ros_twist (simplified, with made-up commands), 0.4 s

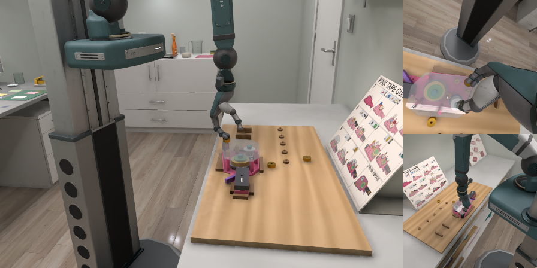R 412 112 111, 59 -11 -80, -79 14 -60, 49, tips 15 14 124, 23 77 125, 6 78 125. Base. Camera 771 -843 493, -41 84 -36, 90 43 -3

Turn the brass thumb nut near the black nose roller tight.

twist: {linear: {x: -0.031, y: -0.038, z: -0.001}, angular: {x: -0.01, y: 0.00, z: -2.21}}
gripper: {position: 0.054}
thumb: {thumb_x: 0.000, thumb_y: 0.000, thumb_z: 0.000}
index: {index_x: 0.001, index_y: 0.005, index_z: -0.001}
middle: {middle_x: 0.002, middle_y: 0.005, middle_z: 0.001}
cmd_vel: {linear: {x: 0.000, y: 0.000}, angular: {z: 0.000}}
